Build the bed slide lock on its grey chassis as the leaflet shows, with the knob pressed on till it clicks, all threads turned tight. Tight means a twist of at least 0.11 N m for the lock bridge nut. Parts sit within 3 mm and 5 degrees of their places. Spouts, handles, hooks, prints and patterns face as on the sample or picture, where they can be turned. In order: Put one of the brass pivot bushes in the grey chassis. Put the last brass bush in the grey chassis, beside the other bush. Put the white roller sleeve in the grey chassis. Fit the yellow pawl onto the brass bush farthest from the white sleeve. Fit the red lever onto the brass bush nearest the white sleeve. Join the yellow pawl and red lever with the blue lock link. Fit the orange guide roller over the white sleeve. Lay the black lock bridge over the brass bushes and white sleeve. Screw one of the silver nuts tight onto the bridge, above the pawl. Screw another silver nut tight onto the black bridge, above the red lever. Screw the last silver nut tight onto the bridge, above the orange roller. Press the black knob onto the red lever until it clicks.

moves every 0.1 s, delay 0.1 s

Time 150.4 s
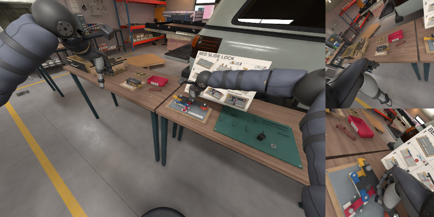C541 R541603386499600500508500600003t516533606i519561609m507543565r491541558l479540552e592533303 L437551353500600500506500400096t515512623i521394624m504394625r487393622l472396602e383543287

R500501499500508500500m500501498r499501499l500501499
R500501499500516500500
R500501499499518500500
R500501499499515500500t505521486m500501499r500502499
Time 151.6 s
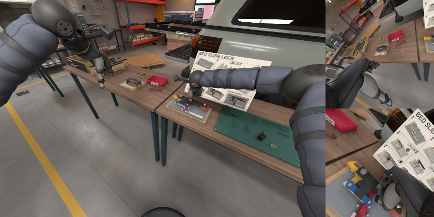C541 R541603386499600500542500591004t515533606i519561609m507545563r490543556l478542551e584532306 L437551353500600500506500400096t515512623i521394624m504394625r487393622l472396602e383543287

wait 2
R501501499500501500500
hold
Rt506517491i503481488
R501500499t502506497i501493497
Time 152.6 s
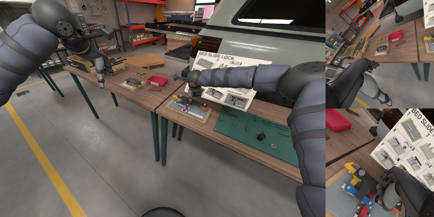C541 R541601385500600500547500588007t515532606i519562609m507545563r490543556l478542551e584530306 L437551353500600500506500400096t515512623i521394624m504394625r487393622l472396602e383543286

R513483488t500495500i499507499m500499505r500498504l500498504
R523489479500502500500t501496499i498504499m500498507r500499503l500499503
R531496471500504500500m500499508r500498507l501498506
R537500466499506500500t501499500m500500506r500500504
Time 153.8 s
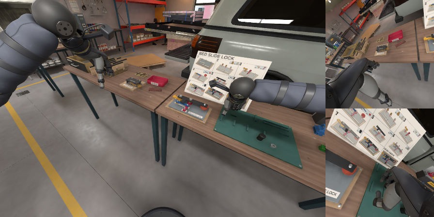C541 R582596347499600500568500573015t517526607i517568608m507543574r490541565l478539559e624538269 L437551353500600500506500400096t515512623i521394624m504394625r487393622l472396602e383543287

R539502463500509500500r500500501
R539502463499509500500
R539502463499509500500
R539502464499508500500
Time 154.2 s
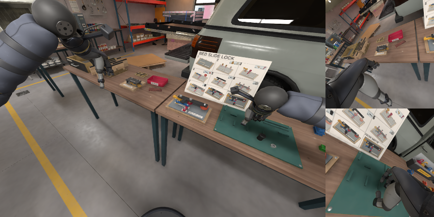C541 R599597331499600500577500564015t517526607i517568608m507543574r490540566l478539560e632550249 L437551353500600500506500400096t515512623i521394624m504394625r487393622l472396602e383543287

R538503464499507499500
R538505464500506499500
R535509467500506500500e496537456
R524518477500505500500
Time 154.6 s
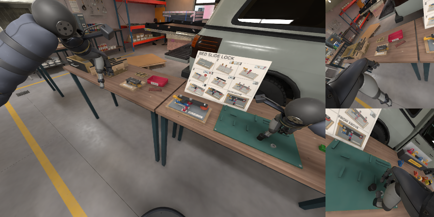C541 R613599317500600500583500556015t517526607i517568608m507543574r490540566l478539560e634562233 L437551353500600500506500400096t515512623i521394624m504394625r487393622l472396602e383543287

R512524488
R505522495499501499500
R501515499
R500507500
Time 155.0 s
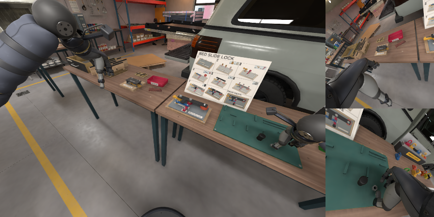C541 R620607310500600500585500552015t517526607i517568608m507543574r490540566l478539560e632570223 L437551353500600500506500400096t515512623i521394624m504394625r487393622l472396602e383543287

R500502500
hold
hold
hold
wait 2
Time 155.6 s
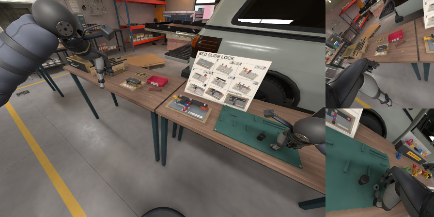C541 R620609310500600500585500552015t517526607i517568608m507543574r490540566l478539560e632570223 L437551353500600500506500400096t515512623i521394624m504394625r487393622l472396602e383543287

R499499500
hold
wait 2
R501505501500496500500
R501509501500492500500
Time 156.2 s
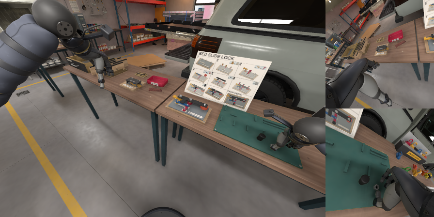C541 R620610310500600500584500554015t517526607i517568608m507543574r490540566l478539560e632570223 L437551353500600500506500400096t515512623i521394624m504394625r487393622l472396602e383543287

R501511500500494500500
R500509499
R500507499
R500504500
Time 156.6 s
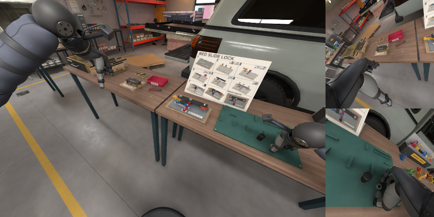C541 R620614310500600500581500559015t517526607i517568608m507543574r490540566l478539560e632570221 L437551353500600500506500400096t515512623i521394624m504394625r487393622l472396602e383543287

hold
hold
Rt500504500i500496500
Rt500505500i500495500
hold
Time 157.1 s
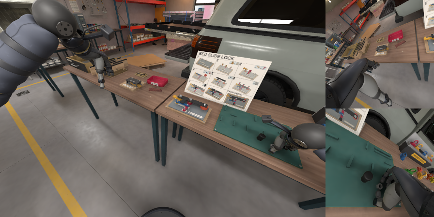C541 R620614310500600500581500559011t517528607i517565608m507543574r490540566l478539560e632570221 L437551353500600500506500400096t515512623i521394624m504394625r487393622l472396602e383543287

Ri501495500
Ri501495500
Rt501501500i501495500
Ri500499500
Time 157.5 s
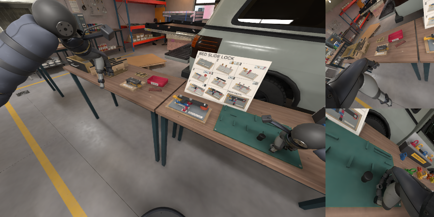C541 R620614310500600500581500559006t517531607i518560608m507543574r490540566l478539560e632570221 L437551353500600500506500400096t515512623i521394624m504394625r487393622l472396602e383543287

Rt500501499i500499499r500500499l501500499
Rt500503498i500497498m500500497r500500497l501500497
R500501500
R500500500t500504498i501495498m500500497r500500497
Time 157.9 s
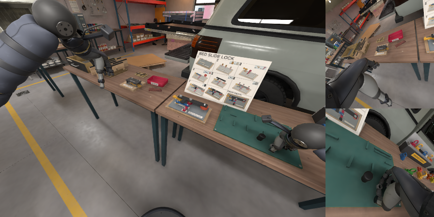C541 R620614310500600500581500559005t518532606i518560608m507543572r490540564l479539557e632570221 L437551353500600500506500400096t515512623i521394624m504394625r487393622l472396602e383543287

R500497500m500500497r500500497l500500498
R500494500m500500497l500500498
R500491500m500500497r500500497l500500498
R499489500m500500497r500500497l501501498
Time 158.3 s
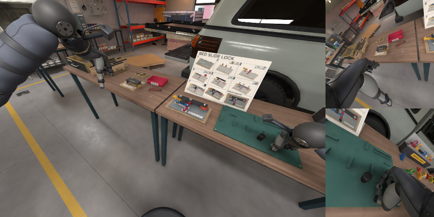C541 R620612310500600500581500559004t518532606i518560608m507544568r490540561l479539555e632570221 L437551353500600500506500400096t515512623i521394624m504394625r487393622l472396602e383543287

R499484500500498500500
R498479502500496500500m500500497r500501498l500501498
R491477510500490500500
R482478518500485500500
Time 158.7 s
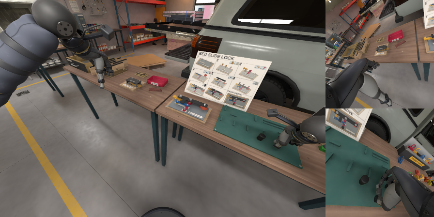C541 R620605311500600500578500562004t518532606i518560608m507544565r491541558l479541553e632570221 L437551353500600500506500400096t515512623i521394624m504394625r487393622l472396602e383543287

R478485523500482500500m500501499r499501499l500501499
R477493525500481500500
R478498523500481500500
R479499521500482501500
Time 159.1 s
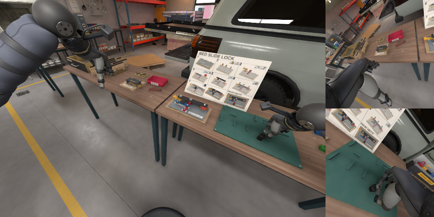C541 R609600322500600500556500583005t518532606i518560608m507544564r490542557l478542552e634563231 L437551353500600500506500400096t515512623i521394624m504394625r487393622l472396602e383543286

R481499520500482501500
R482499519501481500500
R482499519501481500500
R482498518500482501500
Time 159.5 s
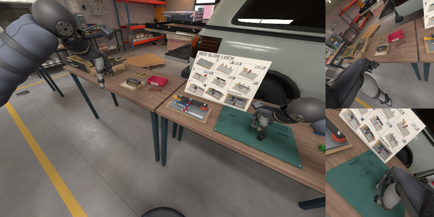C541 R602600330500600500534500594005t518532606i518560608m507544564r490542557l478542552e634560236 L437551353500600500506500400096t515512623i521394624m504394625r487393622l472396602e383543287

R482498518500482501500
R482499518501481500500
R483499517501481500500
R483498517500482500500
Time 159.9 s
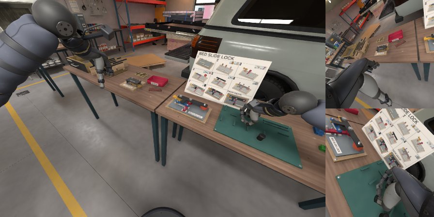C541 R593599338500600499503501600005t518532606i518560608m507545564r490542557l478542552e633554244 L437551353500600500506500400096t515512623i521394624m504394625r487393622l472396602e383543287

R483498518500482500500
R483499518501481501500
R483499518501481501500e495487518
R483498518500482500500e493485523
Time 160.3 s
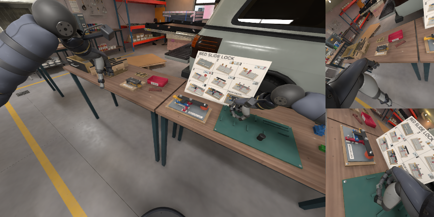C541 R586599346499600500475500597005t518532606i518560608m507545564r490542557l478542552e632549253 L437551353500600500506500400096t515512623i521394624m504394625r487393622l472396602e383543287

R482498518500482500500e492485523
R481499518500481500500
R481498519501481500500
R481499520501482500500
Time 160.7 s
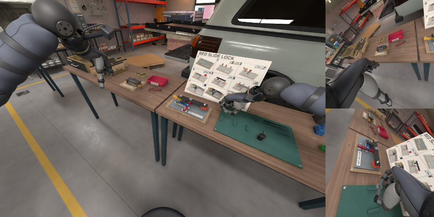C541 R579598353500600499452501588005t518532606i518560608m507545564r490542557l478542552e629544261 L437551353500600500506500400096t515512623i521394624m504394625r487393622l472396602e383543287

R480499521500482500500
R478498522500481500500
R476498525500481500500
R475499526500482500500
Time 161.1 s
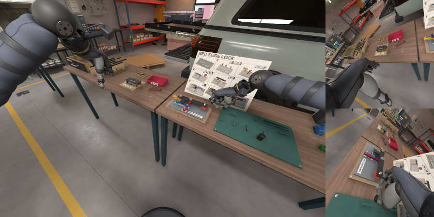C541 R568597364500600499428501569005t518532606i518560608m507545564r490542557l478542552e620541278 L437551353500600500506500400096t515512623i521394624m504394625r487393622l472396602e383543287

R475501525501485501500
R478503522501488501500e477501528
R486507514
R494509506
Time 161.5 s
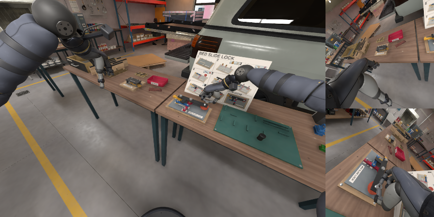C541 R560598373499600500417500555005t518532606i518560608m507545564r490542557l478542552e611542290 L437551353500600500506500400096t515512623i521394624m504394625r487393622l472396602e383543286

R499506501500500500500
Rt500502499i501494497r500501499
hold
R500500500
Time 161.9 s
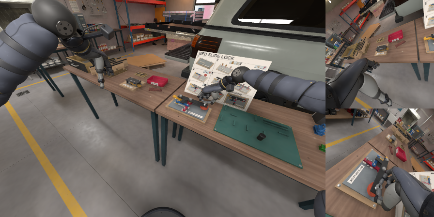C541 R559600374499600499417500555005t518532606i518560608m507545564r490542557l478542552e610542291 L437551353500600500506500400096t515512623i521394624m504394625r487393622l472396602e383543287

hold
hold
R501501500
R501503501
R500504501
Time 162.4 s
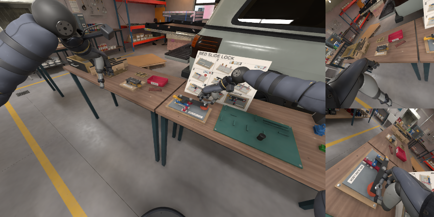C541 R559601374499600500417500556005t518532606i518560608m507545564r490543557l478542552e610543291 L437551353500600500506500400096t515512623i521394624m504394625r487393622l472396602e383543287

R499504500
R500503500500500499500
R500502500500501499500
R500501499500508500500
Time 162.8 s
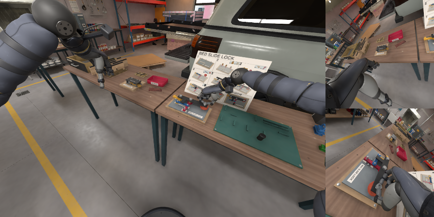C541 R559602374500600500417500556005t518532607i518560608m507545564r490543557l478542552e610543291 L437551353500600500506500400096t515512623i521394624m504394625r487393622l472396602e383543287

R501501499500517500500
R501501499500525500500
R501500498500530500500
R501500498499531500500e502485493
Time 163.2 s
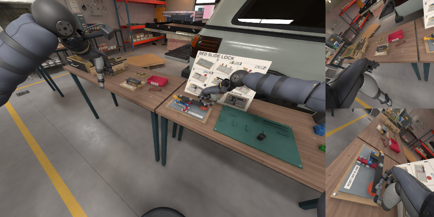C541 R560602374500600500440500580005t518532607i518560608m507545564r490543557l478542552e612538287 L437551353500600500506500400096t515512623i521394624m504394625r487393622l472396602e383543287

R501500499499531500500e501491496
R500500499500527500500e500497499
R500500499500522500500e500502501
R500500499500513500500
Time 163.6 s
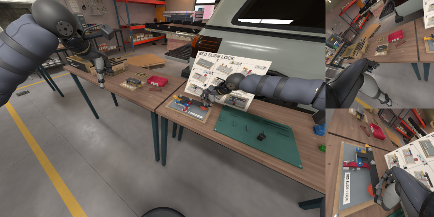C541 R560602374499600499476501597005t518532607i518560608m507545564r490543557l478542552e612537287 L437551353500600500506500400096t515512623i521394624m504394625r487393622l472396602e383543287

R500500499500505500500
hold
hold
R498501499t499502499i500495498
R497502497t500501500i500498500
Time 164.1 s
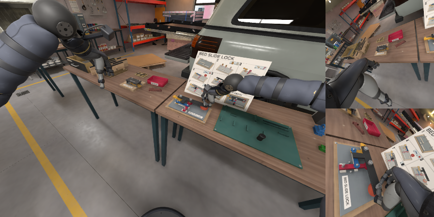C541 R560602374499600499480500598005t518532607i518560608m507545564r490543557l478542552e612537287 L437551353500600500506500400096t515512623i521394624m504394625r487393622l472396602e383543286

R493502489t500499500i500501500
R490502483t501497500i500502499
R496501489t500495500i500501498
R505500500t500495501i500502499
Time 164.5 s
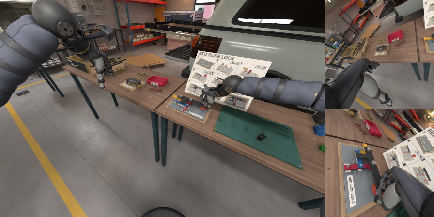C541 R557603370499600499480501598008t518531606i518564609m507545564r490543557l478542552e613537285 L437551353500600500506500400096t515512623i521394624m504394625r487393622l472396602e383543286

R511500506501500500500t500497500
R515501505i500502500
R516501499
R513500497
